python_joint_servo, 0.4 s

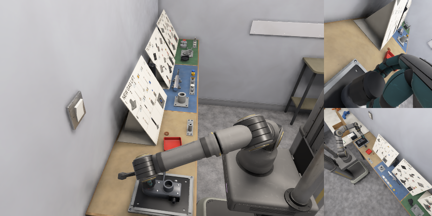R joints -63 48 -46 77 -2 82 113, 477 159 100, 0 -2 -100, 2 -100 2, 43, tips 2 9 103, 22 64 105, 6 65 105. Torso joints 450. Base. Camera 371 668 807, 9 -79 -61, -99 -12 1
arm.servo_j([-1.099, 0.837, -0.807, 1.349, -0.040, 1.423, 1.967])
arm.gripper.move(0.043)
arm.move_thumb(0.002, 0.009, 0.103)
arm.move_index(0.022, 0.064, 0.105)
arm.move_middle(0.006, 0.065, 0.105)
torso.move(0.450)
base.move(0.000, 0.000, 0.000)

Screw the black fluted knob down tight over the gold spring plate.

arm.servo_j([-1.063, 0.872, -0.801, 1.290, -0.003, 1.481, 2.003])
arm.gripper.move(0.028)
arm.move_thumb(0.007, 0.014, 0.104)
arm.move_index(0.021, 0.063, 0.105)
arm.move_middle(0.006, 0.063, 0.105)
